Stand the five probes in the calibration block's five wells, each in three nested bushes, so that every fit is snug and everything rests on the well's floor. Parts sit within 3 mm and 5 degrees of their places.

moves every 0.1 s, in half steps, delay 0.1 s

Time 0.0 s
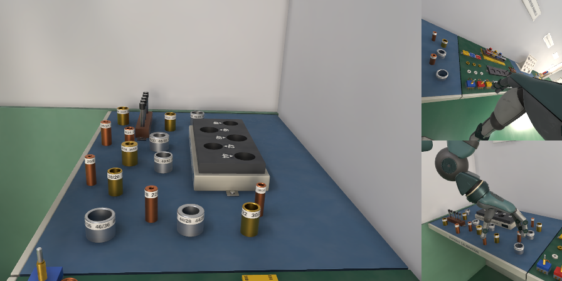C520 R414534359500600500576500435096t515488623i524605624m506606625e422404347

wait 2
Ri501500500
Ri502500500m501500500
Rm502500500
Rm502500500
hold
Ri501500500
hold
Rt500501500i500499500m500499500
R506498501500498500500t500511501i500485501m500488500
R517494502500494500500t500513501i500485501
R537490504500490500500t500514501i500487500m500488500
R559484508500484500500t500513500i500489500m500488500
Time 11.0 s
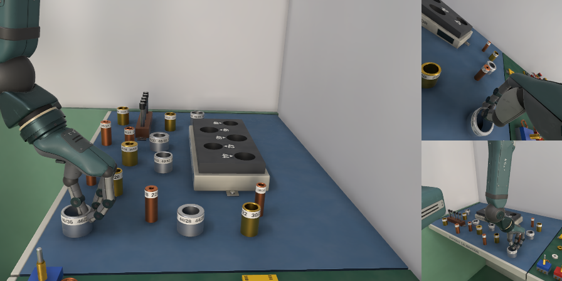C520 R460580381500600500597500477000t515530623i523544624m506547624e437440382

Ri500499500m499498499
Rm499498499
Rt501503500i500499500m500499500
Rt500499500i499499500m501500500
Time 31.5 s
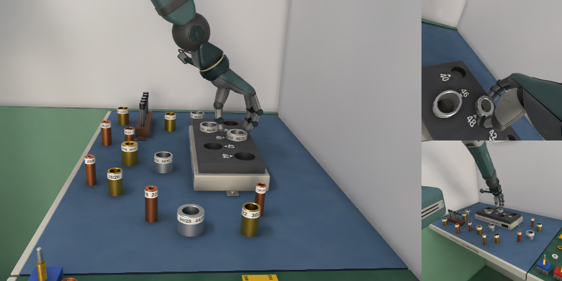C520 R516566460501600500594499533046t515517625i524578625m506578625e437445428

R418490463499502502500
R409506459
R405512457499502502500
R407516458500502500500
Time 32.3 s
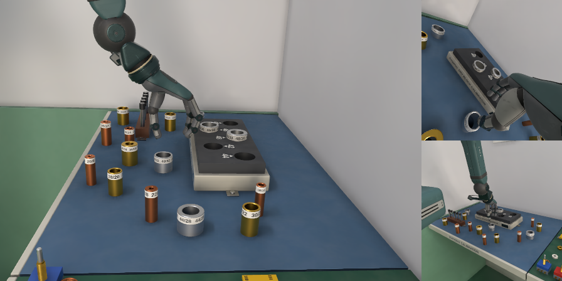C520 R482569444501600500595499531048t515516625i524578625m507578625e432432424

R479514489
R491508495
hold
hold
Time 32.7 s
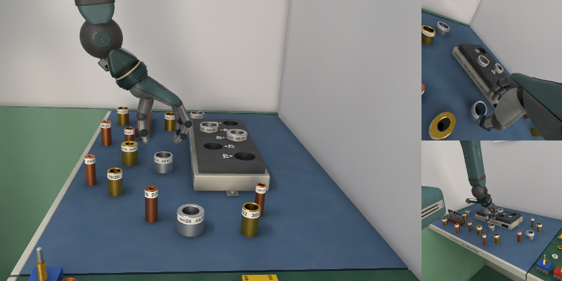C520 R479571442500600500595500530048t515516625i524578625m507578625e433432424

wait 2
R502510501
R504520502
R504534502
R503542499
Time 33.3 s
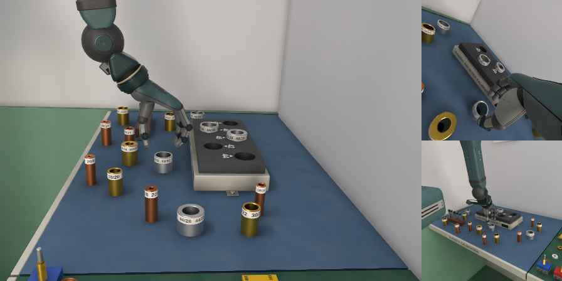C520 R480575443500600500595500531048t515516625i524578625m507578625e434436424

R503536499
R500524500
R500512500
hold
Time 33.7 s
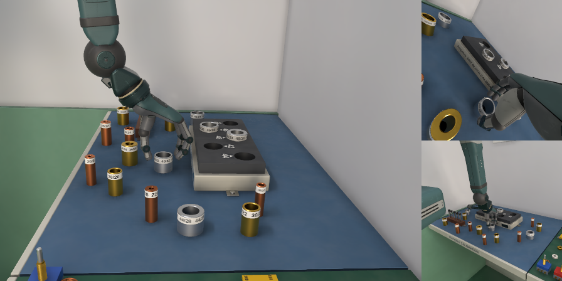C520 R480580443500600500595500530048t515516625i524578625m507578625e436441425

R500500500
Rt500505500i500495500m500495500
hold
Rt500505500i500495500m500495500
Rt500504500i500495500m500495500
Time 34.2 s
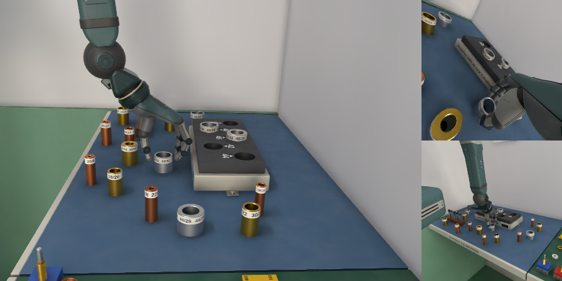C520 R480580443500600500595500530039t515519625i524574625m507574625e436441425

Rt500504500i500495500m500495500
Rt500505500i500495500m500494500
Rt500502499i499499499m500499499
Rt500507498i499498499m499498498
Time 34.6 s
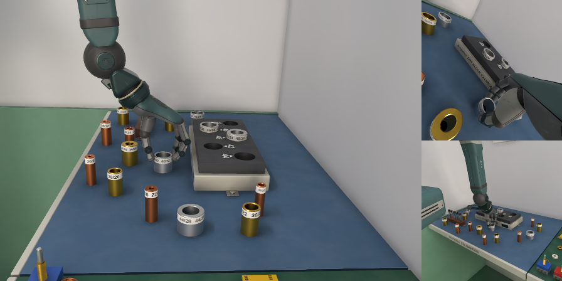C520 R480580443500600500595500530034t515521625i524570626m507570626e436441425

Rt500510498i499497499m499497498
Rt500509498
hold
Rt501507499
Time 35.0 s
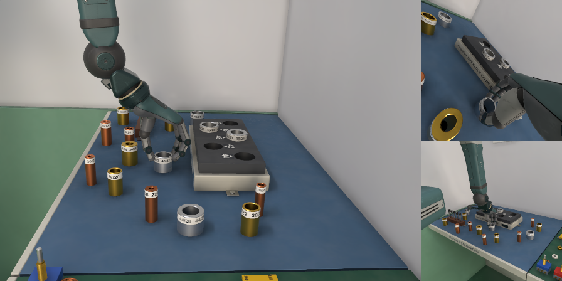C520 R480580443500600500595500530033t515523624i524571625m506571625e436441425

hold
R500498500
R500488500
R502474501
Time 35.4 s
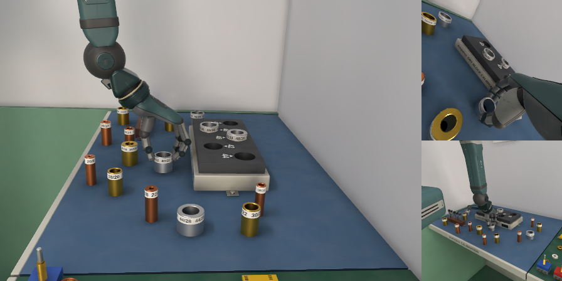C520 R480580443500600500595500530033t516522624i524570625m506571625e436441425

R504454505
R510438512500498500500
R519430524500496500500
R531432539500494500500
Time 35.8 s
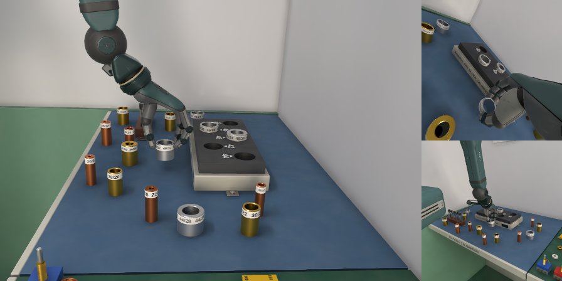C520 R481570444500600500595500531033t516522624i524570625m506571625e432431425

R547446557500492500500
R557464571500490500500
R566480580500490500500t499507499
R568490586500490500500
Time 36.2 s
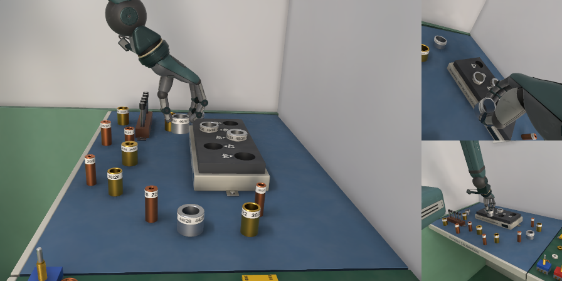C520 R491560457500600500593500537033t515522624i524570625m506571625e429429429

R570494587500490500500
R570494587501492498500
R568494586501492498500
R565498582501492498500
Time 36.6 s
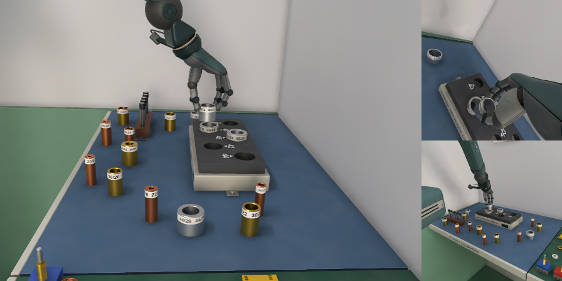C520 R506559475500600500590500543033t514522624i524570625m506571625e431439435

R556506570
R543514555501496498500
R526518532
R512518515
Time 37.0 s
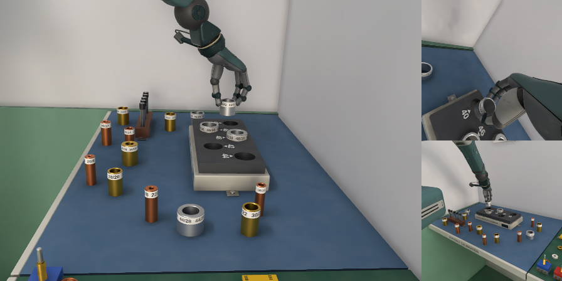C520 R517560488500600500588500547033t514522624i524570625m506571625e433452440

R504512505
R501504503
hold
R498500499500500500500
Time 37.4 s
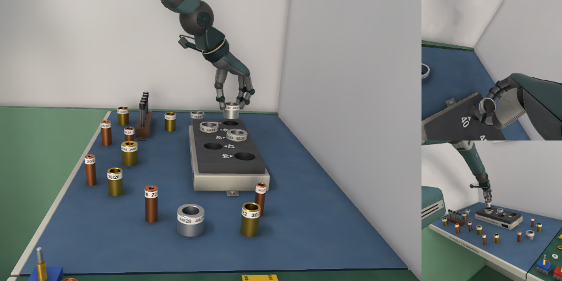C520 R518562489500600500588500547033t514522624i524570625m506571625e434454440

hold
Rt501508499
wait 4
R502508501
R501518503
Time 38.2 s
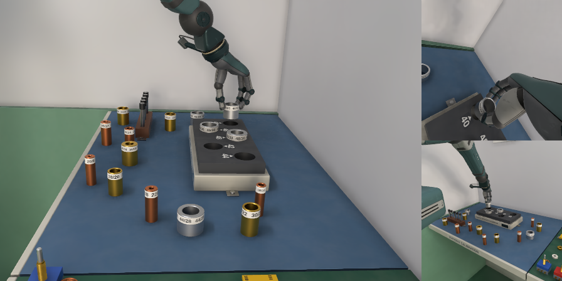C520 R518562489500600500588500547033t515522625i524570625m506571625e434454440

R499522502
R500516500
R500514500
R500512500
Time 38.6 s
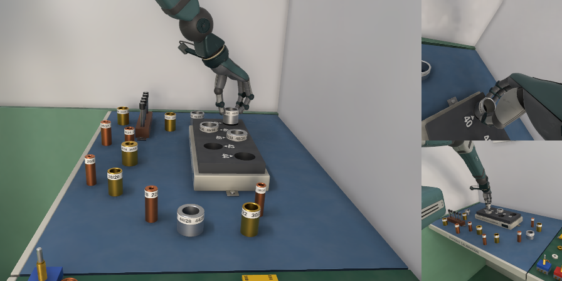C520 R518566489500600500588500547033t515522625i524570625m506571625e434458440

hold
hold
hold
R501508498
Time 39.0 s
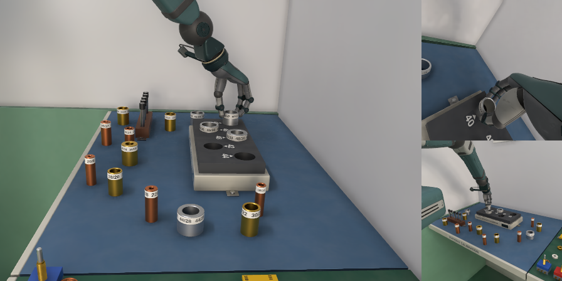C520 R518568489500600500588500547033t515522625i524570625m506571625e434458441

R501518498
R500520500
R500516500t501506499m500497500
R500508500t500502500i500499500m500499500
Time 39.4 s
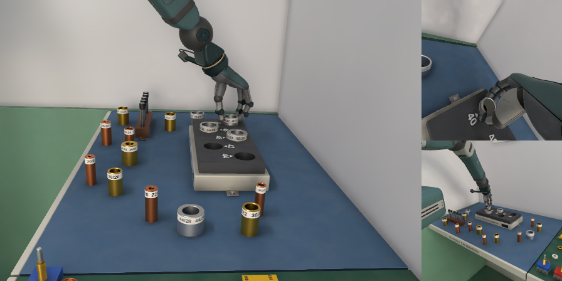C520 R518571489500600500588500547033t515522625i524570625m506571625e435461441

Rt500499500i500501500m500501500
Rt500497500i500503500m500503500
Rt500496500i500505500m500505500
R500500500
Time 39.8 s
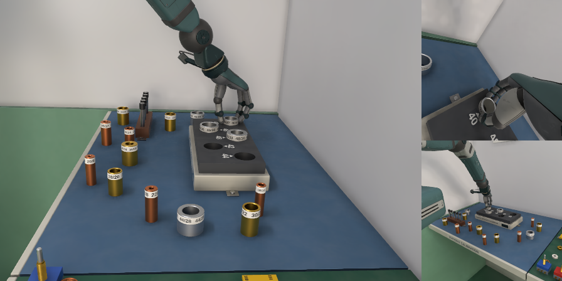C520 R518572489500600500588500547039t515519625i524573625m506574625e435462441

Ri500502500m500501500
hold
Rm501500500
hold
Rm500501500
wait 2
R500490500
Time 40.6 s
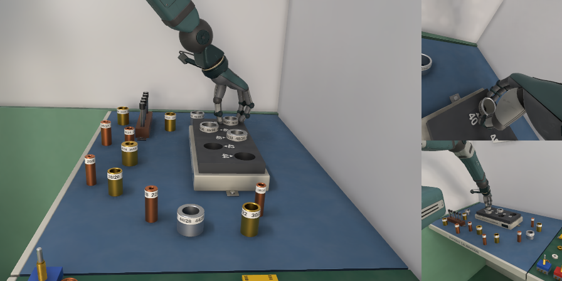C520 R518572489500600500588500547043t514518625i524575625m506576625e435462441

R498478504t501497500i500504500m500503500
R488466519500496500500
R478464538500492500500
R464478560500488500500
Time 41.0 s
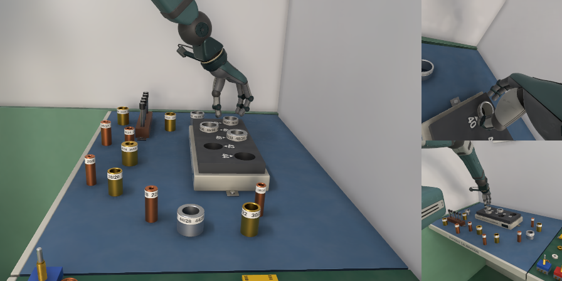C520 R515566493500600500587500549049t515515625i524579625m506579625e433457442

R454496578500486500500
R448510586499484502500
R448518590500484500500
R448520590500484500500
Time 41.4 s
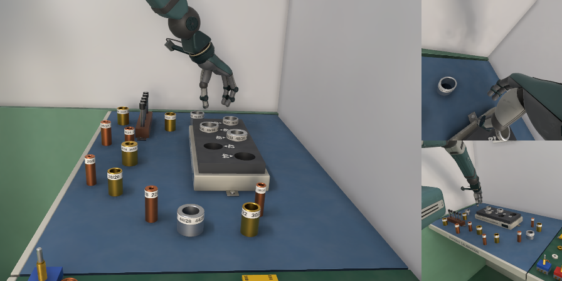C520 R505567510500600500581500559049t515515625i524579625m506579625e429459450

R451518585500486500500
R457514572500488500500
R463512557500490500500
R474508541
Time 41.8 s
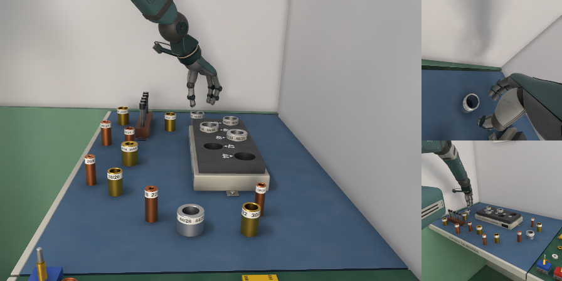C520 R497570525500600499575500566049t515515625i524579625m506579625e424465457

R485506524502496501500
R493502512
hold
hold
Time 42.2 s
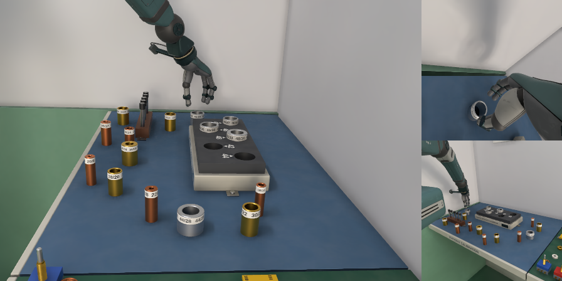C520 R495571528500600500574500567049t515515625i524579625m506579625e423466458

R500500500500500500500
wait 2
R500508500
R502520501
R502534501
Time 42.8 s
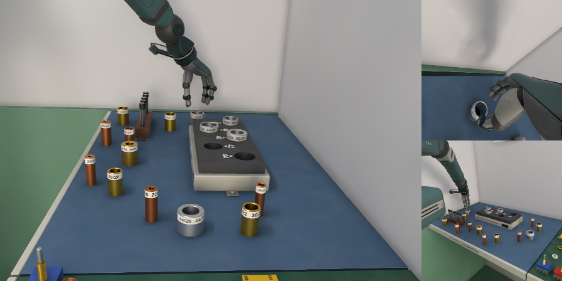C520 R495573528500600500574500567049t515515625i524579625m506579625e423468458

R504542502
R502536501
R500524500
R500510500
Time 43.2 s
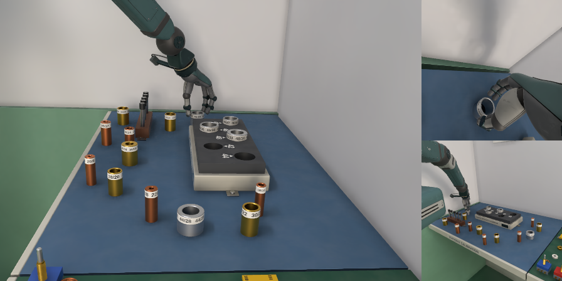C520 R495580529500600500574500567049t515515625i524579625m506579625e423476458

R500504500
hold
R500500500t500506500i500495500m500495500
hold
Rt500506500i500495500m500495500
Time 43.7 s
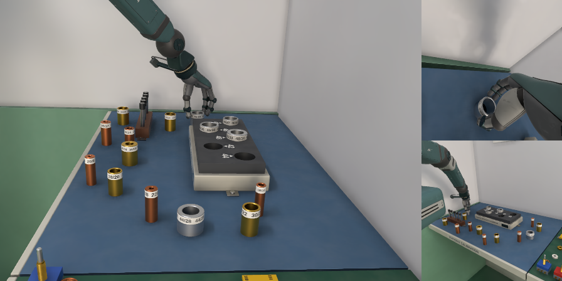C520 R495580529500600500574500567044t515517625i524577625m506577625e423477458

Rt500505500i500495500m500495500
Rt500505500i500495500m500495500
Rt500501500i500499500m500499500
Rt500505499i500499500m500498499
Rt500509497i499497499m500497498
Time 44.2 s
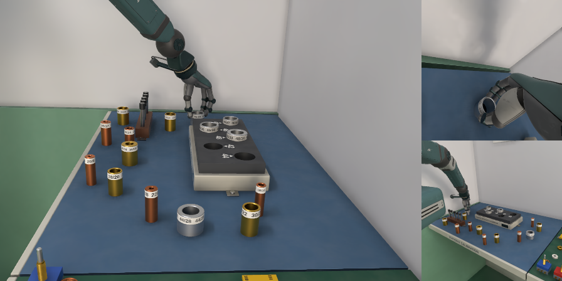C520 R495580529500600500574500567037t515521625i524573626m506573626e423477458

Rt500509498
Rt500509498i499495499m500495499
hold
hold
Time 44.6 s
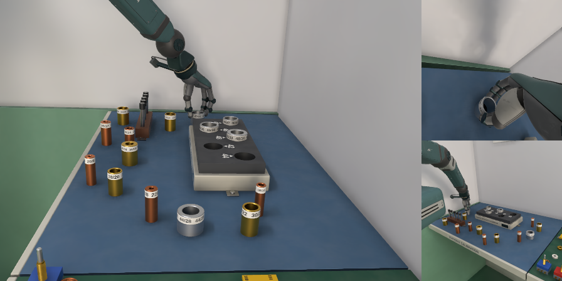C520 R495580529500600500574500567035t515522624i524572625m506573625e423477458

R500488500
R499474497
R501454489
R503440477500502500500
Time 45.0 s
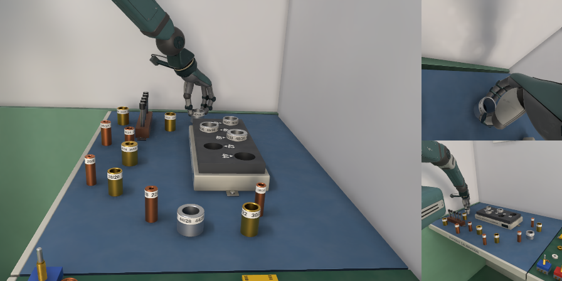C520 R495577528500600500574500567035t515522624i523572625m506572625e423471458

R507436456500506500500
R509444437500510500500
R510458417500512500500
R513472403499514502500
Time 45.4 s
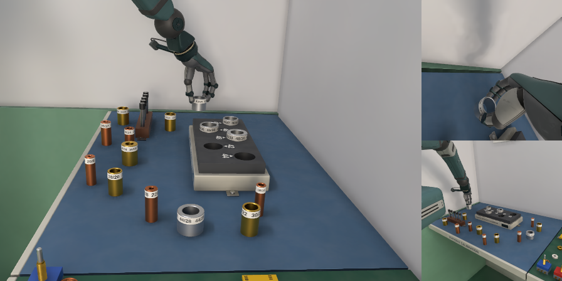C520 R496565518501600501577499563035t515522624i523572625m506572625e425453453

R513482394499514502500
R515486390499516502500
R515486390500516500500
R515486390500516500500
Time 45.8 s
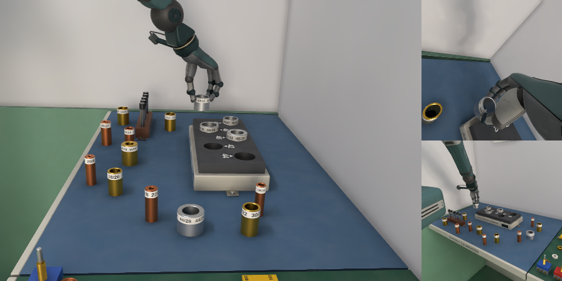C520 R499561497500600501584500554035t515522624i523572625m506572625e428442444

R515486390499516502500
R516488389499518502500
R516488389499518502500
R516488389500518500500
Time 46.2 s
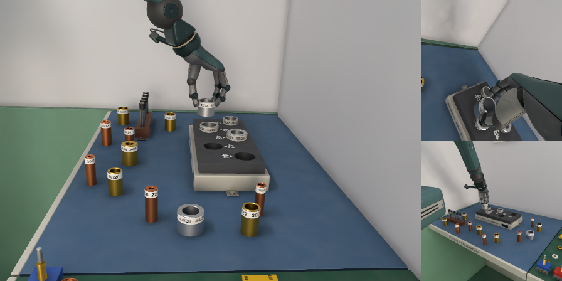C520 R502558474500600500590500543035t515522624i523572625m506572625e430435433

R517490391500518500500
R514498397499518502500
R512512413500514500500
R510524435500512500500
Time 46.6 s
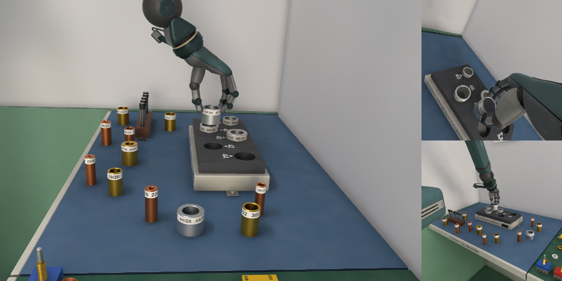C520 R505557453500600500595500531035t515522624i523572625m506572625e432432424

R504528462
R503522481
hold
R501504498500500500500
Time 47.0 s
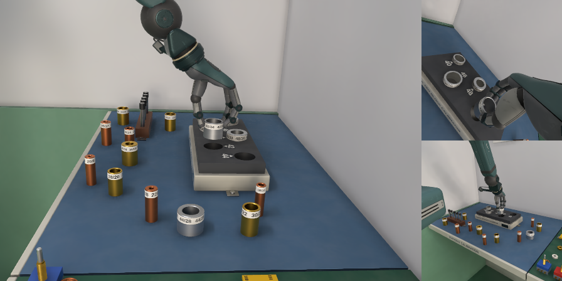C520 R506562446500600500596500527035t515522624i523572625m506572625e435435422

hold
hold
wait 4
R501508498
R503518499
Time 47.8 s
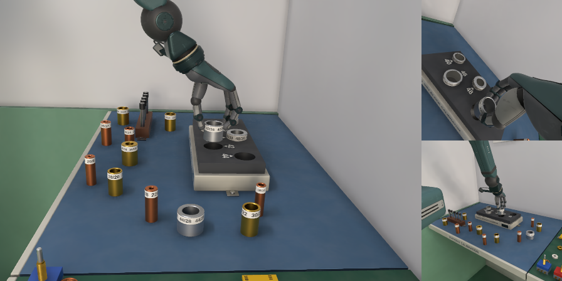C520 R506563446500600500596500527035t515522624i523572625m506572625e435435422

R502520501
R500518500
R500514500
R500512500
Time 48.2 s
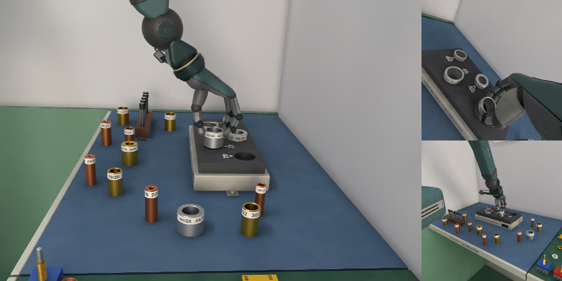C520 R507567446500600500596500527035t515522624i523572625m506572625e436438422

hold
R500502500
hold
hold
R498508499
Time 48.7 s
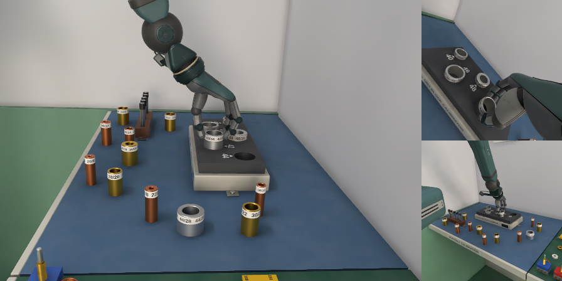C520 R507568446500600500596500527035t515522624i523572625m506572625e436439422

R497516501
R497520501
R498518499t501506500i500497500m500496499
R498512499t500502500i500499500m500499500
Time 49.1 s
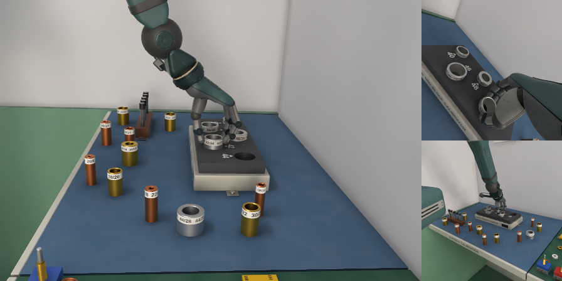C520 R506571446500600500596500527035t515522624i524573625m506572625e437442423

Rt500499500i500501500m500501500
Rt500497500i500503500m500503500
Rt500496500i500504500m500504500
hold
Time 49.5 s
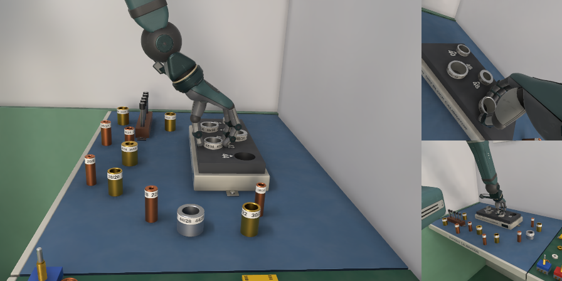C520 R506572446500600500596500527041t515520625i524576626m506575626e438442423

Ri500501500
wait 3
R500488500
R500476496t500496500i500503500m500503500
R495464475500504500500
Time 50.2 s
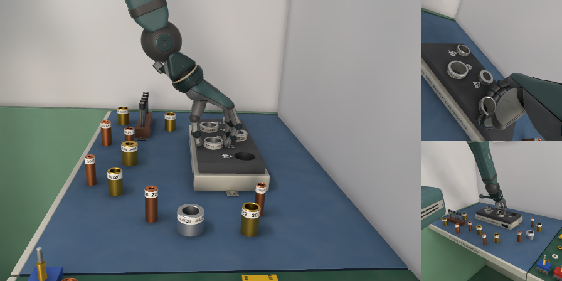C520 R506570446500600500596500527044t515518625i524577626m506577626e437440422

R491464448500508500500
R489476422500514500500
R485494404500518500500t500499500i500501500
R484508394500520500500
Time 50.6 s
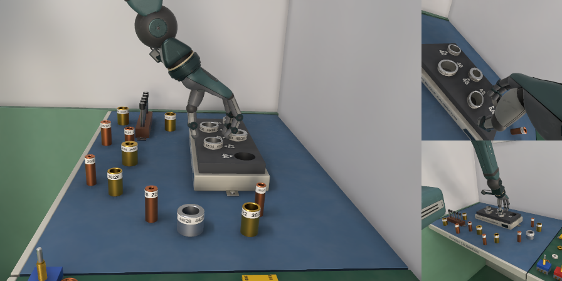C520 R504564434500600500598500520051t515514625i524580626m506580626e436434415

R484512390500520500500
R483516387499522502500
R483516387499522502500
R482516389500522500500
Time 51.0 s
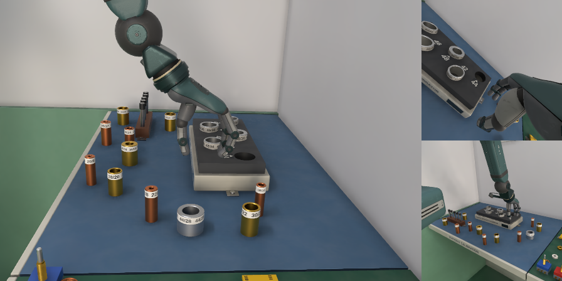C520 R501567412500600500600500505051t515514625i524580626m506580626e437434403

R484514394500520500500
R486512407500518500500
R488510424500514500500
R492508446500510500500
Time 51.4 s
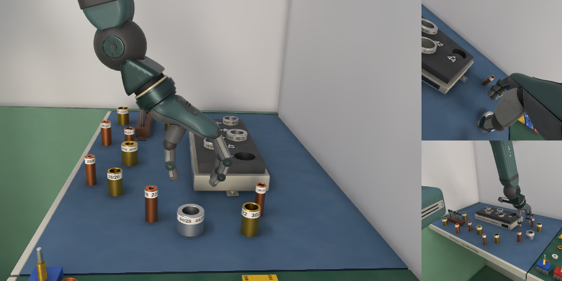C520 R498570392500600500600500490051t515514625i524580626m506580626e437435393

R495504466500506500500
R498502483
hold
hold
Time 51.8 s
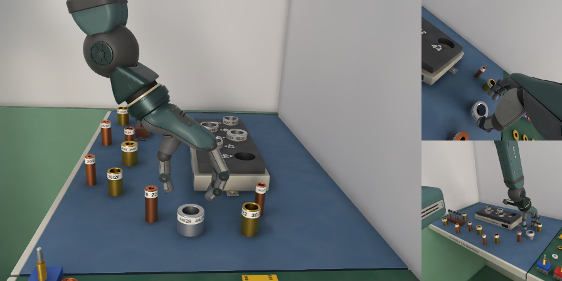C520 R497571386500600500599500486051t515514625i524580626m506580626e437436390

R501500498500500500500
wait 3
R500508500
R502520501
R503534499
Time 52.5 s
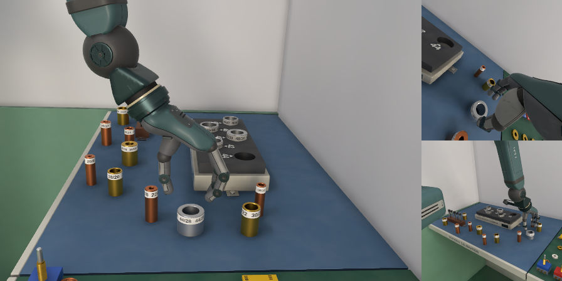C520 R497572386500600500599500486051t515514625i524580626m506580626e438437390

R504540500
R503536499
R500524500
R500510500
